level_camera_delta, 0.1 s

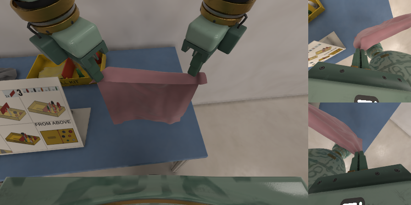R 93 226 237, -7 100 6, 62 0 78, 2. L -126 220 213, 7 99 9, 80 0 -60, 2. Base. Head 0 57. Camera 593, 0 84 54, 100 0 0

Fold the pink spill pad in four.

R500500500500500500502 L500500500500500500499 B500500500
